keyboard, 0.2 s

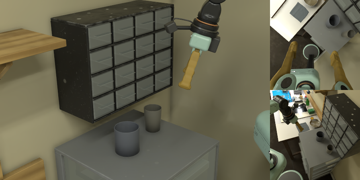R 129 348 929, -28 96 3, 21 3 98, 100. Camera 1531, -1 38 92, 100 2 0

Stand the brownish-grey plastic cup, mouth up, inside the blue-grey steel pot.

> a2 f22 w29 i1 e5 j6
